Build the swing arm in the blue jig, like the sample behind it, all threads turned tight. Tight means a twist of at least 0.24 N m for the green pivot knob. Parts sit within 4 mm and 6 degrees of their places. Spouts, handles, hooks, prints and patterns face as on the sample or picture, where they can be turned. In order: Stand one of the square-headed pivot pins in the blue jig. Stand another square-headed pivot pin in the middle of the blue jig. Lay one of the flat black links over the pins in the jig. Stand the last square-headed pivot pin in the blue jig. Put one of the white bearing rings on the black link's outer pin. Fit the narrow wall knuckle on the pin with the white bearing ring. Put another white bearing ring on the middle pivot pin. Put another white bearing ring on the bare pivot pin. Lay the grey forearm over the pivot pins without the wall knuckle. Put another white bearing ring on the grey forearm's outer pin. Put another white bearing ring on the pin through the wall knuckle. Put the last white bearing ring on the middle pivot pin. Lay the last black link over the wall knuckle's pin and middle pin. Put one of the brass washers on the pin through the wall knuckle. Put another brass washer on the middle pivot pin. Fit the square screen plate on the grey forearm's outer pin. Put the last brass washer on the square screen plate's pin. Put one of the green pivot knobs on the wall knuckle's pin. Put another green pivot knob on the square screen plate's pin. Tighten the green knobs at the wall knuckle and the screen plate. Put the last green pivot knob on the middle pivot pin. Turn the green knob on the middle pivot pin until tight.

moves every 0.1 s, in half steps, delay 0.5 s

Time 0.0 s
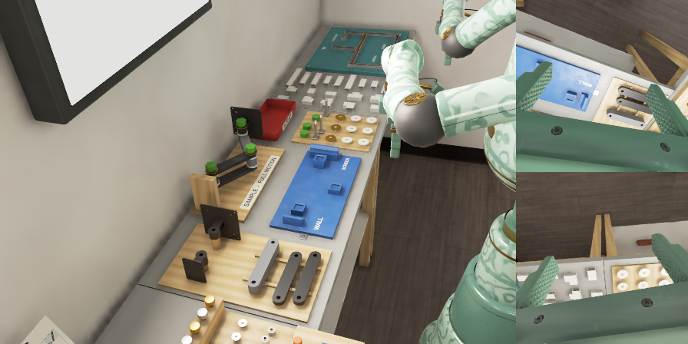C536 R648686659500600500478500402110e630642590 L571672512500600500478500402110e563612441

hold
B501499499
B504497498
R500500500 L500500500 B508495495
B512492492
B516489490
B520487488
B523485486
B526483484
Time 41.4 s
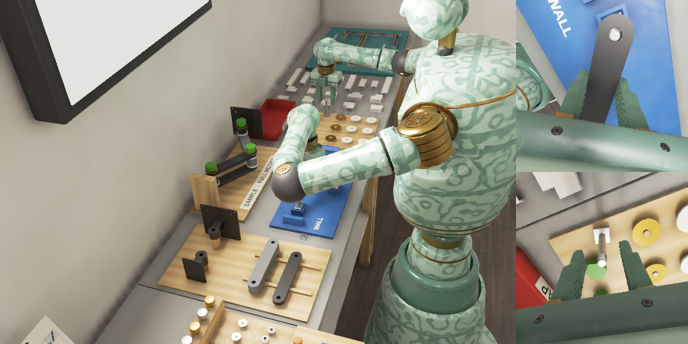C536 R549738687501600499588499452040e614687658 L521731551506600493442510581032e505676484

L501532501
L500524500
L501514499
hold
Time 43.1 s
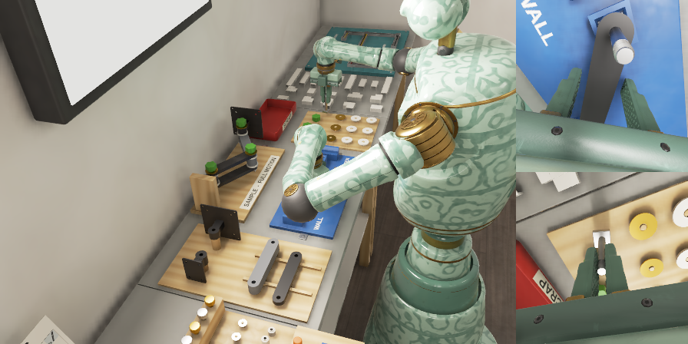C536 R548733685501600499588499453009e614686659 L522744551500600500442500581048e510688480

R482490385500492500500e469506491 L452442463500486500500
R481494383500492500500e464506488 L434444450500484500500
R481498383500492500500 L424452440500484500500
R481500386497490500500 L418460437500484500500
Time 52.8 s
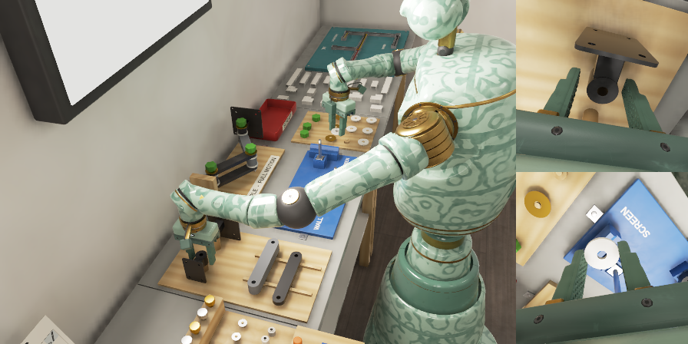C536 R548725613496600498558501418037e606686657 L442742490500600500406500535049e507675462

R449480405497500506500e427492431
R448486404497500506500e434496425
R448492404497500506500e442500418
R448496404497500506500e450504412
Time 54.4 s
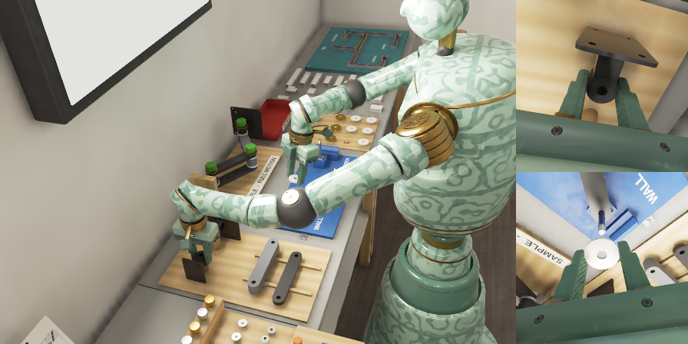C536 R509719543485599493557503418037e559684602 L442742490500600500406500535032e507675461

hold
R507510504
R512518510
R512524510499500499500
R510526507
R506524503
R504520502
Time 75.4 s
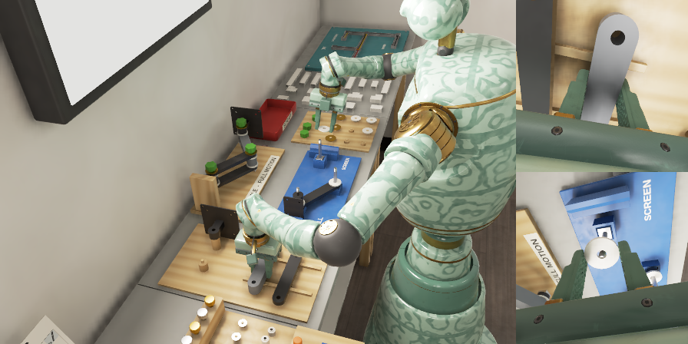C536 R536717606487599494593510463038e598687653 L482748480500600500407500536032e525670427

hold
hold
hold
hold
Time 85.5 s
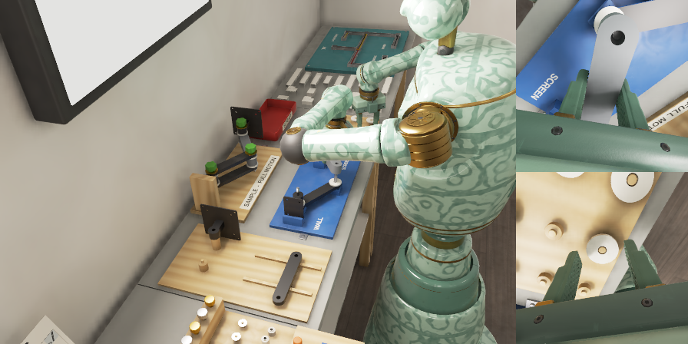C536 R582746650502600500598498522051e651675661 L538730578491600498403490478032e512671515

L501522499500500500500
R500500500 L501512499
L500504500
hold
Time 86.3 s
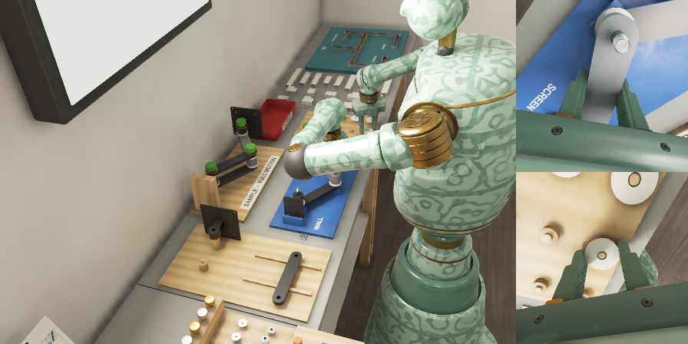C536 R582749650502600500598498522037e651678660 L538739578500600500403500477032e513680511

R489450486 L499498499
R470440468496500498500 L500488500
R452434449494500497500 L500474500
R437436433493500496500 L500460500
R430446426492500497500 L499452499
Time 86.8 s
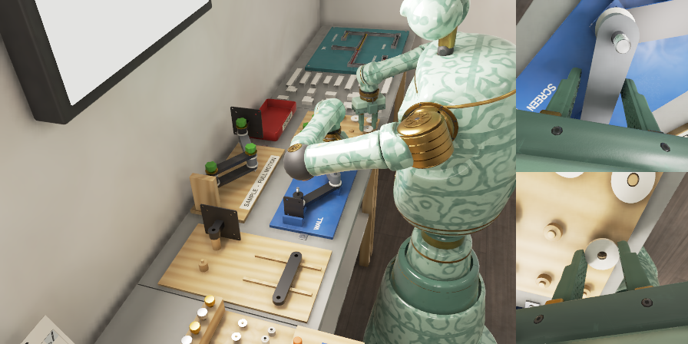C536 R582745650502600500598498522037e651677661 L538740578500600500403500478048e513680511

R427454423492500497500 L498448489500504500500
R426458421493500498500 L494448476500508500500
R425464420493500498500 L482454449500510500500e475474453
R423468419493500498500 L470462421500512500500e470480424
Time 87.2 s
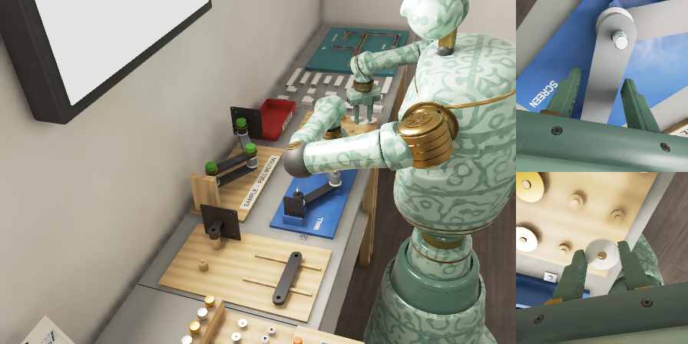C536 R575733642503600497598497521037e645677662 L538736578500600500403500477048e512678511

R423472419493500498500 L463474406500514500500e470488404
R425474417493500498500 L462484398499516499500e476492396
R429478422493500498500 L462494396499516499500e486498389
R436482432494500500500 L462500396499516499500e498502387
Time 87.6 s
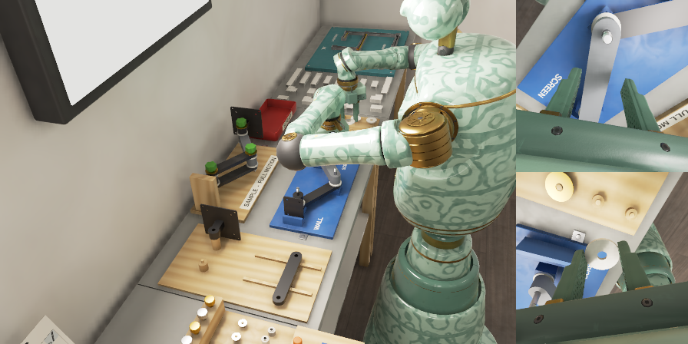C536 R559724626505600492598497521037e623683662 L537726575500600501402500481048e509671510

R452488449494500500500 L462504396499516501500e506504384
R471494467 L463508397499516501500e515506384
R488498484 L463510397497514500500
R496498496 L462512396499514499500
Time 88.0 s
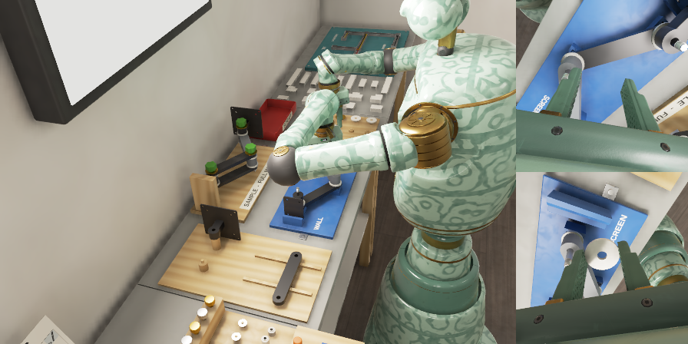C536 R543718609508599487597495522037e600683656 L529721556500600501400500491048e503668491

L462514398500516500500
L462516396499516501500
L462516398499514501500
L462516398500514500500
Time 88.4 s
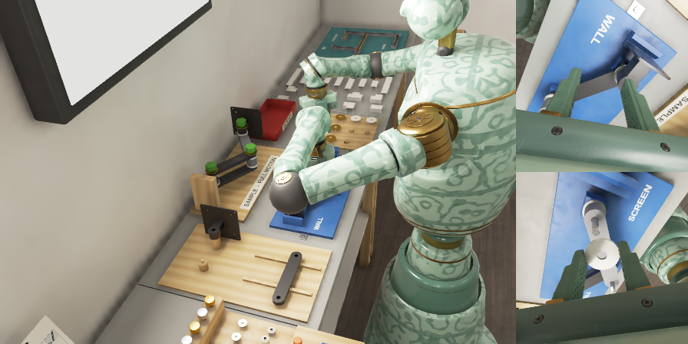C536 R534716600508598484597495522037e586683649 L521722534500600501400500503048e504669467

L462520398499516499500
L462520398499516501500
L463520400499516501500
L463522400500516500500
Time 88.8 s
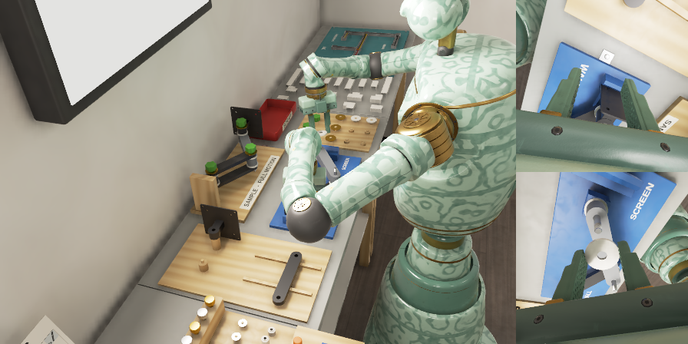C536 R534716600508598484597496522037e586683648 L514725513500600501401500513048e513668443

L465522407500514500500
L468522417499512501500
L478516441499510501500
L487510463
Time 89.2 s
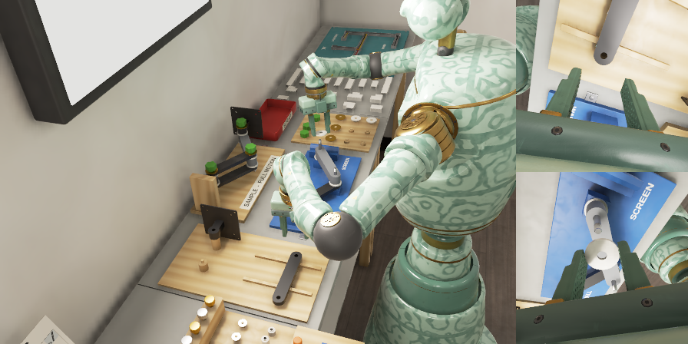C536 R534716600508598484597496522037e586683648 L506729492500600500403500524048e525663425

L495504483500502500500
hold
hold
hold
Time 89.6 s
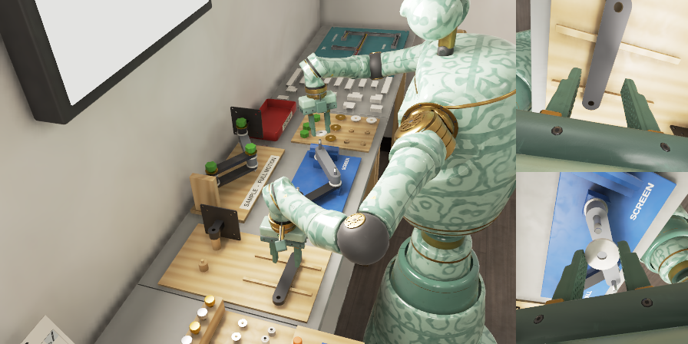C536 R534716600508598484597496522037e586683648 L499733473500600500406500533048e535657416

hold
hold
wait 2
R500508508
R497518517501500499500
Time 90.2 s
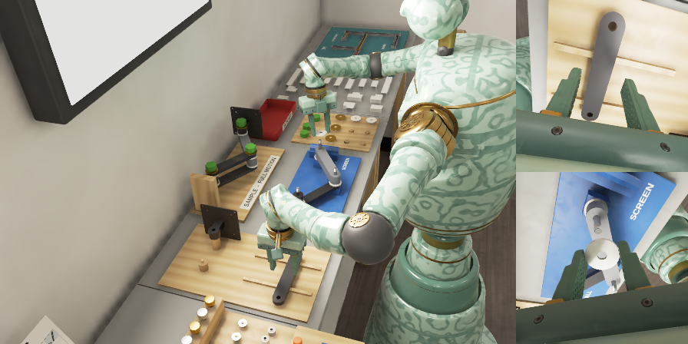C536 R534716600508598484597496522037e586683648 L498734470500600500406500535048e537656415

R497526517
R498526510
R500524506500500500500
R500520503
R500516500e506520489
R500516500e506520489
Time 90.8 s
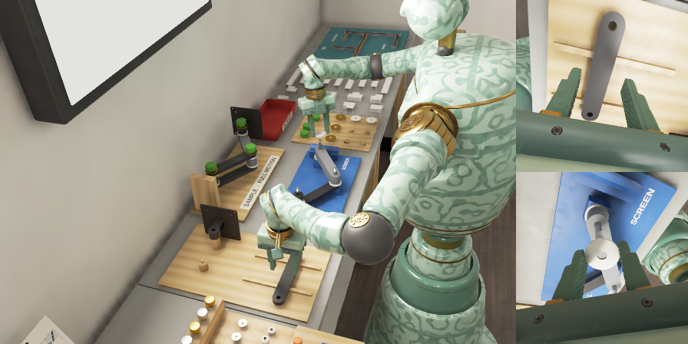C536 R534719602509598484597495522037e587684648 L498734470500600500406500535048e537656415

R500516503 L501500501
R500516503
R500512503
R500510500501500501500
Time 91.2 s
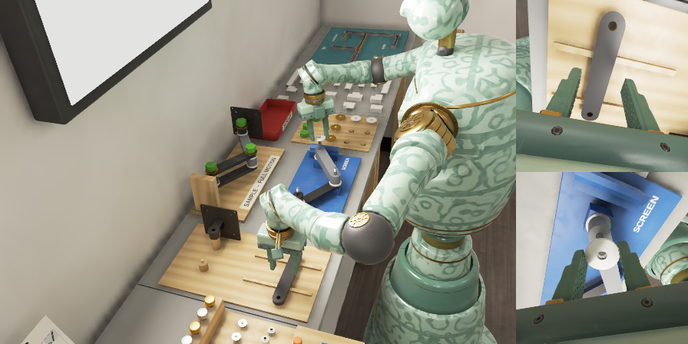C536 R533724603509598484597495522037e588687647 L498734470500600500406500535048e537656415

R500510500510500505500
R501512499520500509500
R501518499522500509500
R501522499520500509500
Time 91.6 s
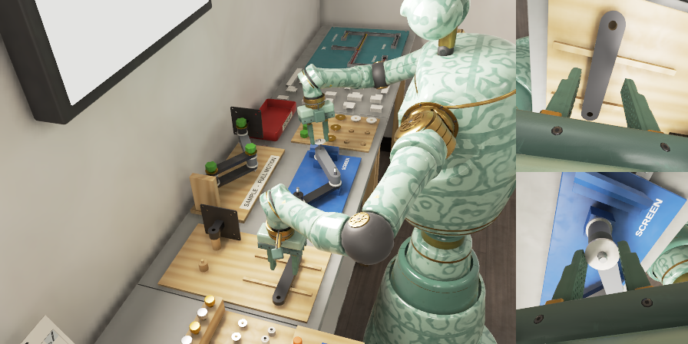C536 R533727603509598484597495522037e589690645 L498734471500600500406500535048e537656415

R501520499511500506500
R501514499
hold
hold
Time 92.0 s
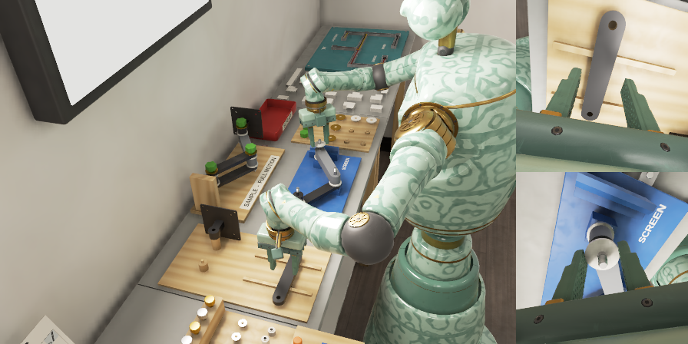C536 R533730603505600493598497522037e589692644 L498734471500600500406500535048e537656415

hold
R500500500500500500514
hold
hold
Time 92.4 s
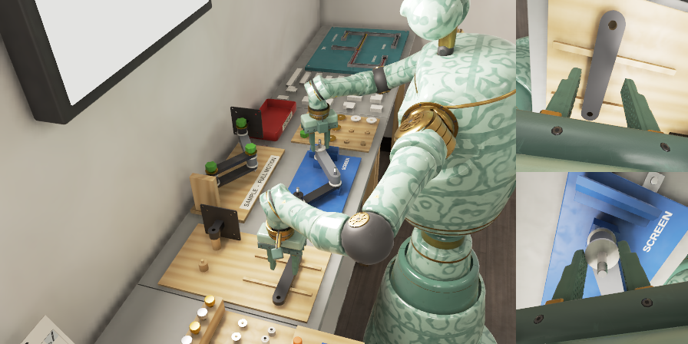C536 R533733603502600500598498521037e590694643 L498734471500600500406500535048e537656415

hold
R503494500
R501484501
R504476510500502500500
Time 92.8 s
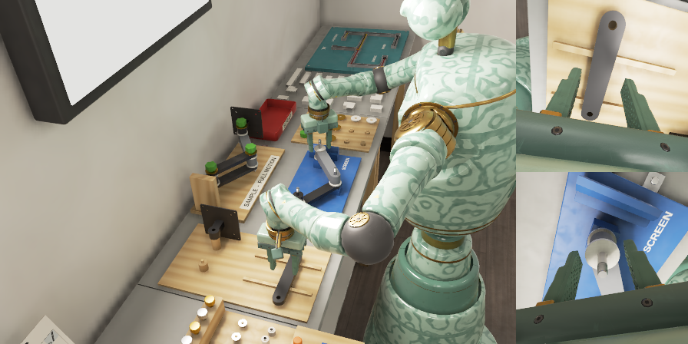C536 R533733603502600500598498521051e590694643 L498734471500600500406500535048e537656415

R508474523500506500500
R517480547500510500500
R528490573500516500500e550492538
R536500590500520500500e567498539
R541508596500522500500e577498538
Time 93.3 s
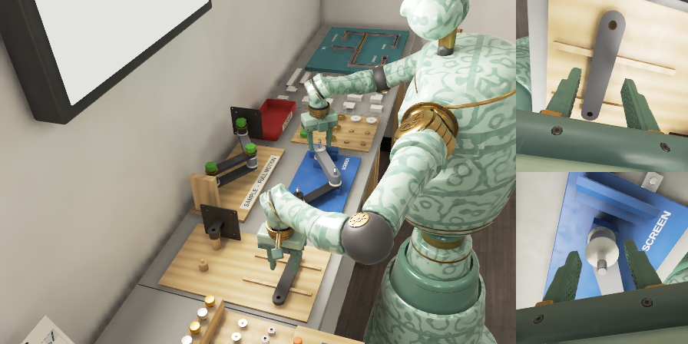C536 R533731603502600500598498521051e590693643 L498734471500600500406500535048e537656415

R544512599500522500500e580494535
R547514599500522500500e580494529
R548516598500520500500
R550518596500520500500
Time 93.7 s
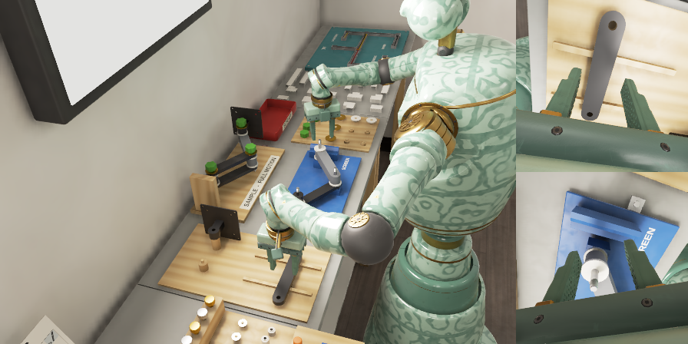C536 R538728614502600500599498513051e595690650 L498735471500600500406500535048e537656415

R551518595501522499500
R554518592501522499500
R558520588501522501500
R564520585501522501500e572478506
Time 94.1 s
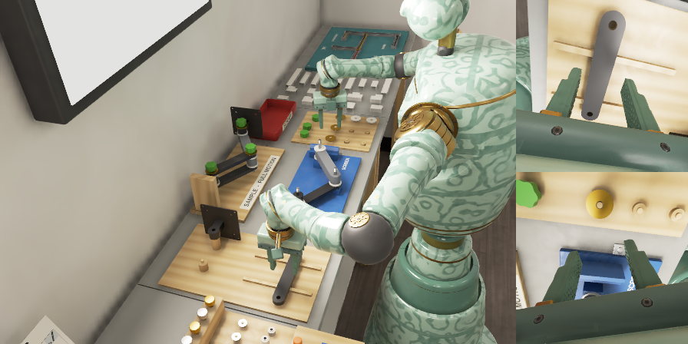C536 R547731635501600499600499497051e611689657 L498734471500600500406500535048e537656415

R566518581501520501500
R566518570500518500500
R555514553500516500500
R540508534501512499500
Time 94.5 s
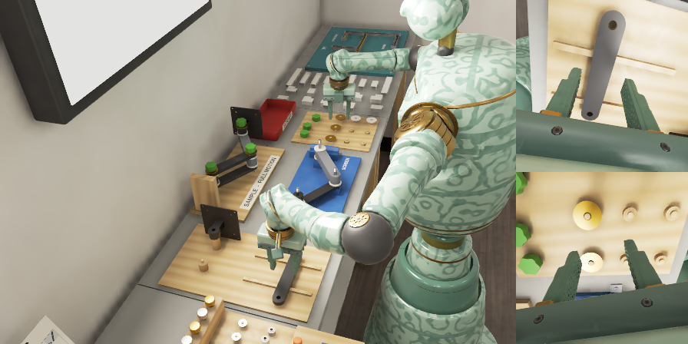C536 R558735654501600499598498482051e627685661 L498734471500600500406500535048e537656415

R522504518
hold
R503500500500500500500
R501500499
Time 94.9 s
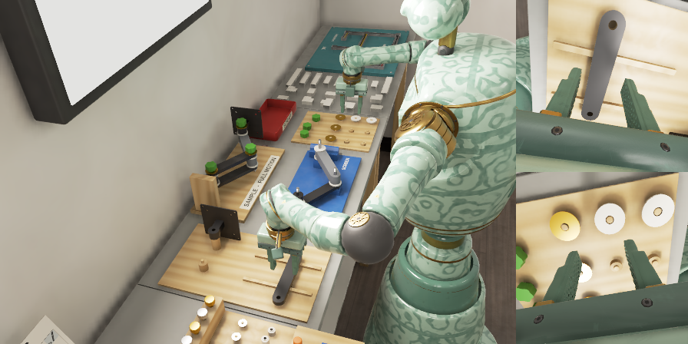C536 R571739670501600499595499468051e641679662 L498734471500600500406500535048e537656415

hold
R500506500
R500516500
R501526499
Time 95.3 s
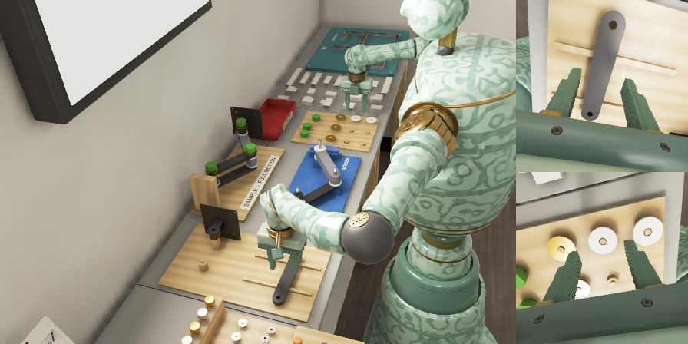C536 R575739673501600500593499464051e645676663 L498734471500600500406500535048e537656415

R501534499
R501534499
R501528499
R501518501
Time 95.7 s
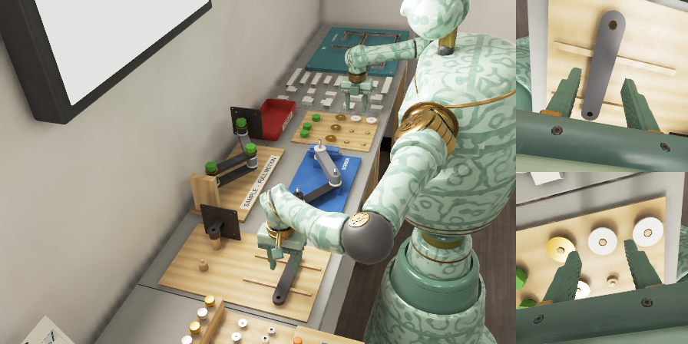C536 R575740673501600500593499464051e645676663 L498734471500600500406500535048e537656415

hold
R500500500
hold
R501500499500500500460
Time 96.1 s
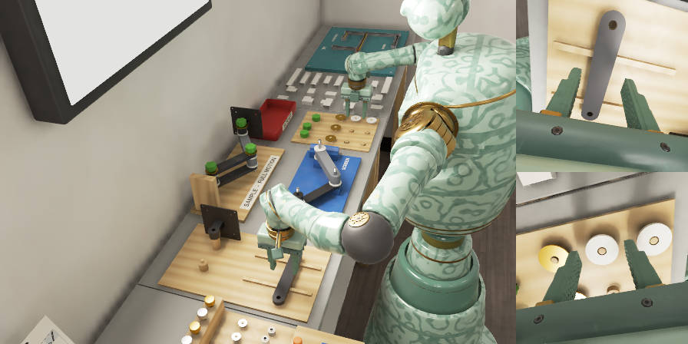C536 R575747673501600500593499464051e645679662 L498734471500600500406500535048e537656415

R500500500500500500460
R500498500500500500460
R500498500500500500490
R500498500500500500490
R500500500500500500490
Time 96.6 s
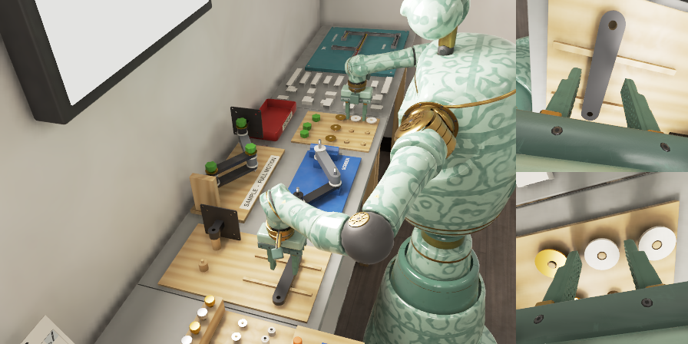C536 R575749673501600500593499464051e645681661 L498734471500600500406500535048e537656415

hold
hold
hold
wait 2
R500488500
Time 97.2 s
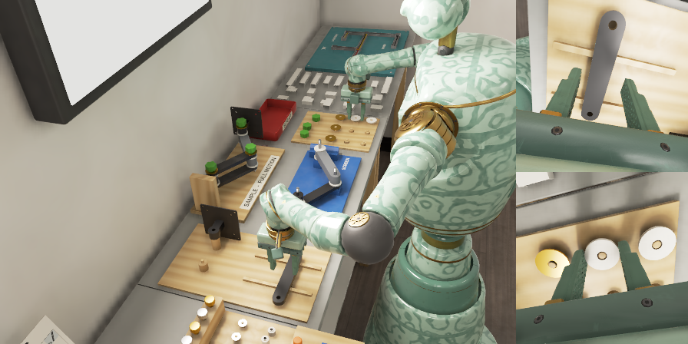C536 R575749673501600500593499464038e645681661 L498734471500600500406500535048e537656415

R501476499
R497464491
R491460481499500501500
R479454457
R468450434497500503500
R460454417
R456460410498500504500
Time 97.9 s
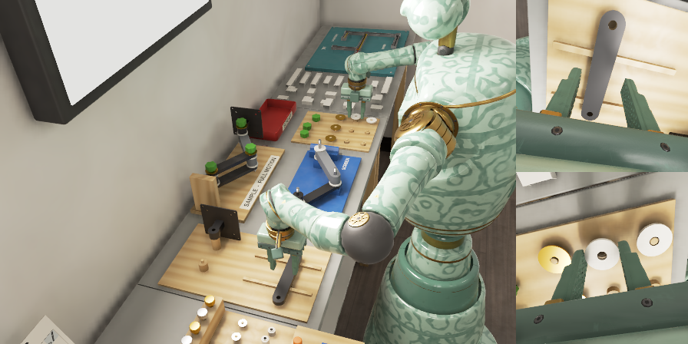C536 R575746673501600500593499464038e645679662 L498734471500600500406500535048e537656415

R455464405
R453466404497500503500e439530494
R453470404497500503500e432532490
R453474404497500503500
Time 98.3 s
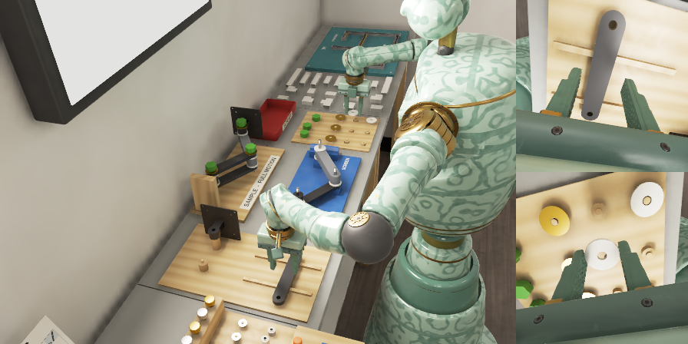C536 R570736663499600499593500464038e643677663 L498734471500600500406500535048e537656415

R453476404498500504500
R453476404498500504500
R455478402497500503500
R455480402496500504500e412512471
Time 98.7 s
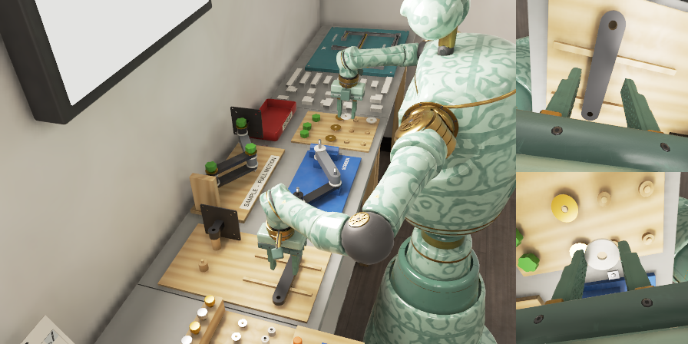C536 R560729643497600498593502464038e633681662 L498735471500600500406500535048e537656415

R453482404e412510465
R453482404498500504500e411504461
R452482402498500504500e411500455
R453484401497500506500e414500447
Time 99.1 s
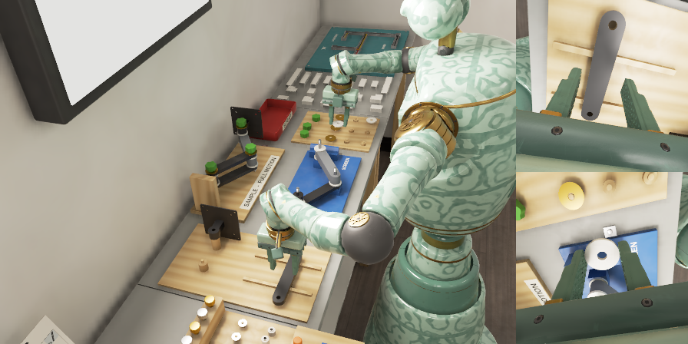C536 R550724623495600498593504464038e617686660 L498734471500600500406500535048e537656415

R453484401e418498442
R453486401497500503500e420496435
R453488401497500503500e427496431
R453490401497500506500e434498425
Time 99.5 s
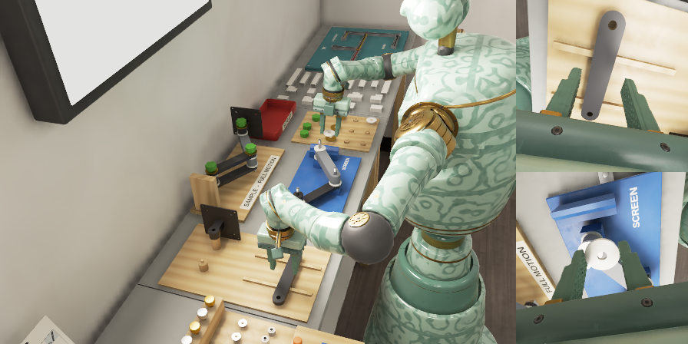C536 R540721603493600496593506464038e598687653 L498734471500600500406500535048e537656415

R452492402e441500420
R453496401497500506500e449502414
R452498402e456502410
R453502404497500506500e465504407
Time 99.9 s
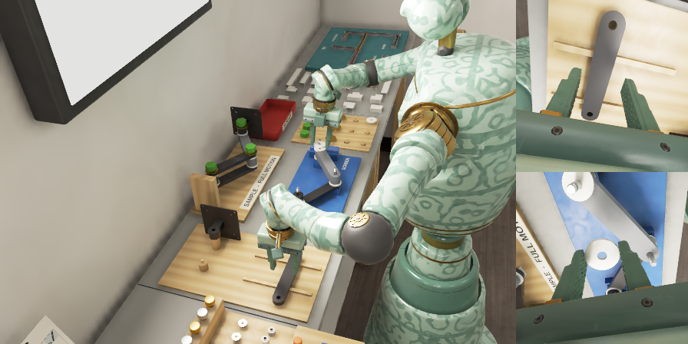C536 R530718583491599495593507464038e580686641 L498735471500600500406500535048e537656415

R456508410e473508410
R463512420497500506500e483510417
R473512443
R481510465
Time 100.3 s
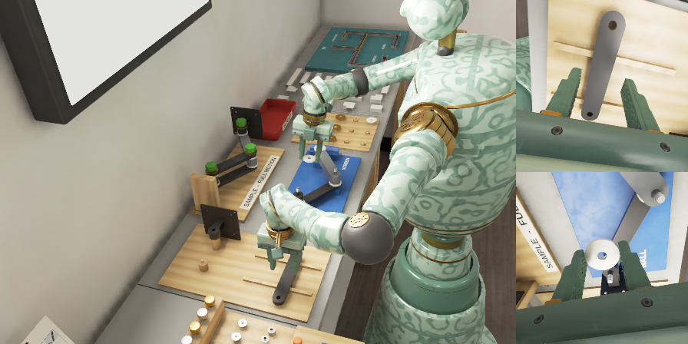C536 R520717562488599494593509464038e567685624 L498734471500600500406500535048e537656415

R492508486
hold
hold
hold
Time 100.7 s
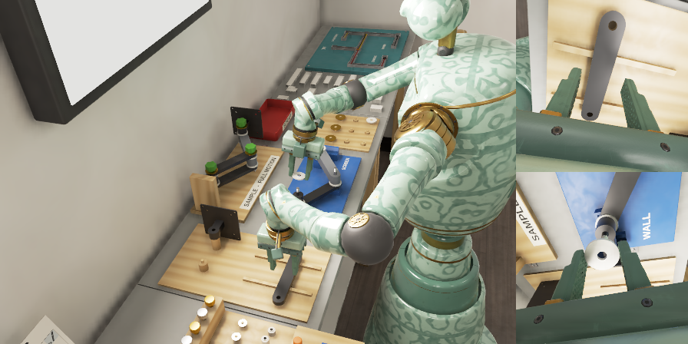C536 R512718544486599493593510464038e560686605 L498735470500600500406500535048e537656415

hold
hold
hold
R504508507
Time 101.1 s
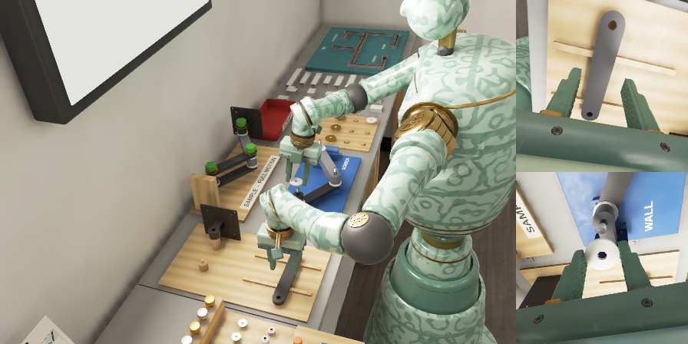C536 R510720541485599492593511464038e560686600 L498734471500600500406500535048e537656415

R505518514
R507526516
R505526511
R503524506
R501520501
R503518500
R504516502
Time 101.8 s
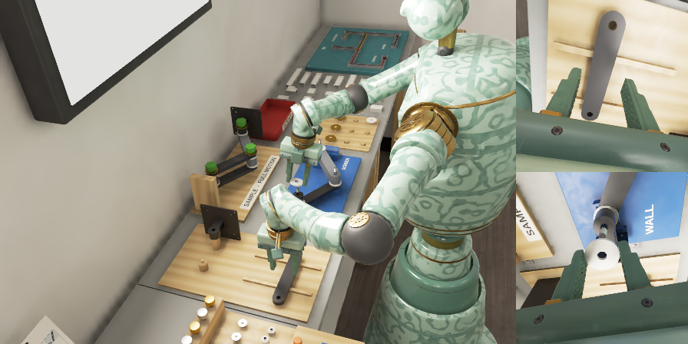C536 R510722543485599492592511464038e561688602 L498734471500600500406500535048e537656415

R504514502
R504514502
R503512500
R500510500500500497500
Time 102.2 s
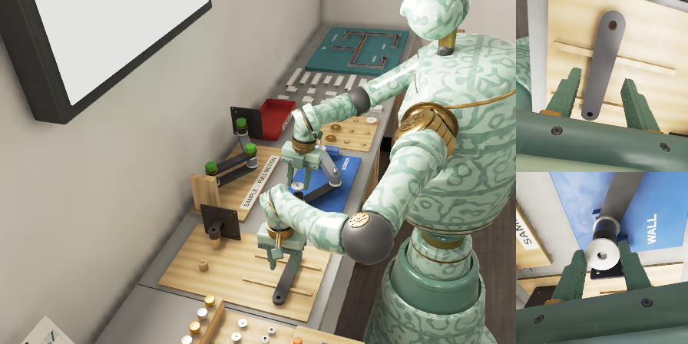C536 R511727544486599492593511464038e563691603 L498734471500600500406500535048e537656415

R500510500506500489500
R500510500509500480500
R499510499511500479500
R499510499508500482500
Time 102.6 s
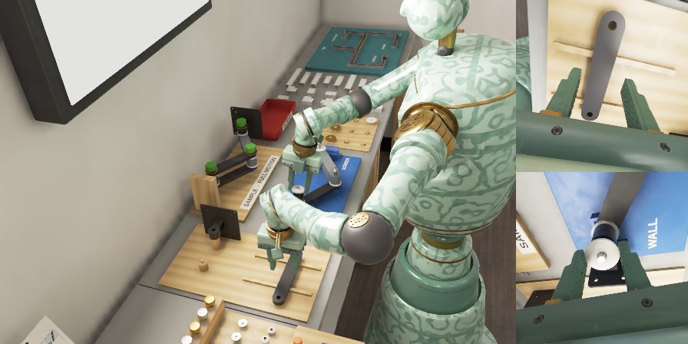C536 R512730544485599492593511464038e564693603 L498734470500600500406500535048e537656415

R500504500506500489500
hold
hold
hold
